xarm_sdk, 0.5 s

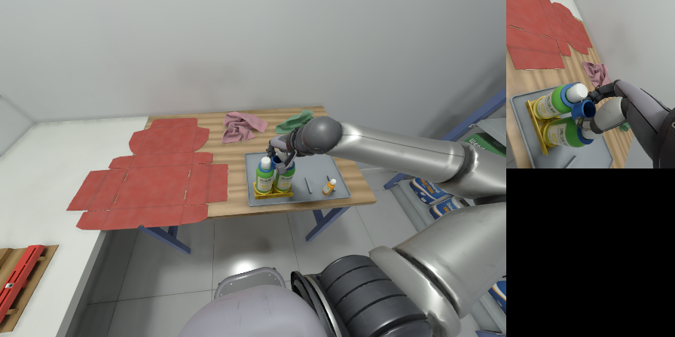R 413 -161 176, 0 -1 -100, 96 29 0, 27, tips 12 18 104, 20 56 105, 5 58 106, -8 36 47. Base. Camera 121 -19 573, 57 -14 -81, -23 -97 0
arm.set_servo_cartesian([413.1, -160.9, 176.0, 180.0, 0.9, 106.9])
arm.set_gripper_position(282)
arm.move_thumb(12.0, 17.8, 104.4)
arm.move_index(20.3, 56.4, 105.4)
arm.move_middle(5.4, 57.9, 105.5)
arm.move_ring(-8.2, 35.9, 47.3)
base.move(0.0, 0.0, 0.0)

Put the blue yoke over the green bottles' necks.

arm.set_servo_cartesian([413.7, -160.9, 188.9, 180.0, 0.8, 106.9])
arm.set_gripper_position(321)
arm.move_thumb(11.9, 15.2, 104.4)
arm.move_index(20.3, 58.6, 105.2)
arm.move_middle(5.7, 60.0, 105.5)
arm.move_ring(-8.1, 35.1, 47.9)
base.move(-0.2, -0.1, 0.0)
